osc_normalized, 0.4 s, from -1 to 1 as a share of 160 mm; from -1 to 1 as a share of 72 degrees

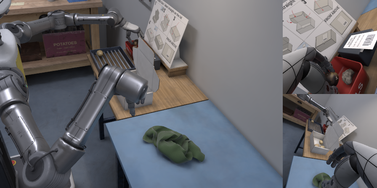R 503 -429 272, 7 12 -99, 51 85 14, 43, tips 14 21 134, 25 81 136, 6 81 135, -11 81 131. L 829 382 98, 23 -1 -97, -85 49 -21, 36, tips 14 -21 134, 25 -70 136, 7 -77 135, -12 -74 131. Base. Camera 211 -1155 924, 32 73 -60, 93 -37 4

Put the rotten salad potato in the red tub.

[0.000, 0.000, 0.000, 0.000, 0.000, 0.000, 0.16, 0.000, 0.000, 0.000, 0.000, 0.000, 0.000, 0.000, 0.000, 0.000, 0.000, 0.000, 0.000, 0.081, 0.007, -0.250, 0.000, 0.000, 0.000, 0.60, 0.000, 0.000, 0.000, 0.000, 0.000, 0.000, 0.000, 0.000, 0.000, 0.000, -0.007, 0.004, 0.000, 0.000, 0.000]
